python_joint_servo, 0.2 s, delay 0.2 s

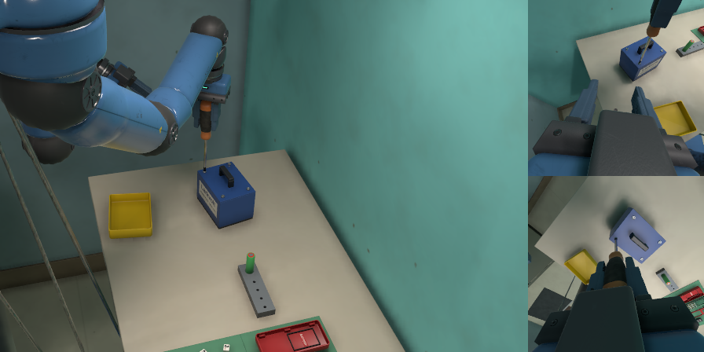R joints -55 42 60 0 -103 -4, 418 267 240, 0 0 -100, 86 -52 0, 30. L joints 76 -12 113 58 -107 -95, 314 403 209, 74 -38 -56, -51 -86 -10, 55. Torso joints 808. Base. Camera 67 -898 1076, 31 71 -63, 94 -34 9
right.servo_j([-0.960, 0.739, 1.055, 0.001, -1.794, -0.069])
right.gripper.move(0.030)
left.servo_j([1.323, -0.209, 1.973, 1.007, -1.862, -1.650])
left.gripper.move(0.055)
torso.move(0.808)
base.move(0.000, 0.000, 0.000)

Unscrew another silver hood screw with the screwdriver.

right.servo_j([-0.960, 0.739, 1.052, 0.000, -1.792, -1.034])
right.gripper.move(0.000)
left.servo_j([1.322, -0.208, 1.972, 1.007, -1.861, -1.649])
